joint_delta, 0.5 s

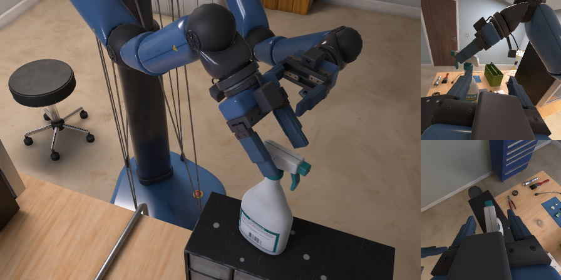R joints -15 64 65 6 -84 -7, 819 1 1364, 65 28 -71, 40 -91 0, 72. L joints 7 36 89 80 -78 -54, 688 76 1358, 39 -92 -3, -92 -39 0, 80. Torso joints 820. Camera 1166 -284 1842, -63 29 -72, 41 91 1

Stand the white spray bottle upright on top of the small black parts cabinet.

R509489663507347511500 L500501499500500499500
